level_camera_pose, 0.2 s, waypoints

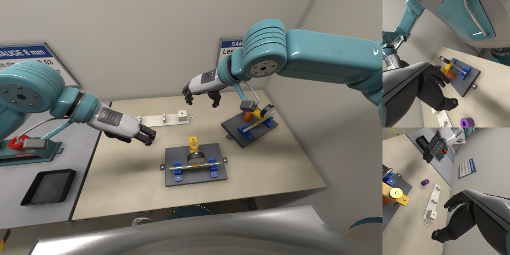R 37 296 311, 8 95 30, -97 0 24, 66, tips 15 6 125, 22 87 126, 4 87 125. L -158 329 186, 1 99 16, -100 0 9, 44, tips 16 -17 124, 21 -76 126, 4 -76 125. Base. Head -6 55. Camera 1310, 0 82 58, 100 0 0
R509574328508595530403500524066t500500500i500500500m500500500 L460582296501599516400500509044t500500500i500500500m500500500 B500500500 E500500

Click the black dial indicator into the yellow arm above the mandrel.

done
